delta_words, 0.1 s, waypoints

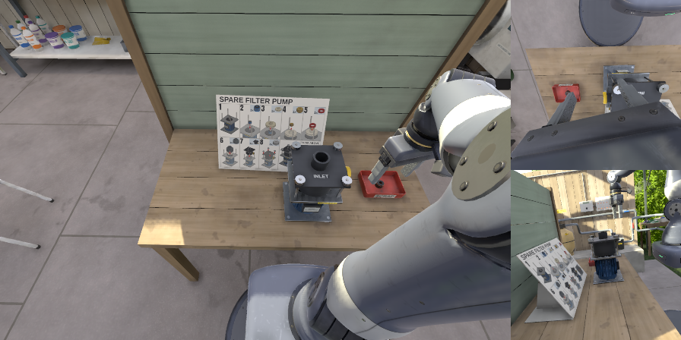R 324 457 318, -2 100 0, -97 -2 -25, 80. Base. Camera 799, 0 81 59, 100 0 0

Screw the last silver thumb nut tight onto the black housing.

R right 56 down 1 near 39 ccw 19 B500500500
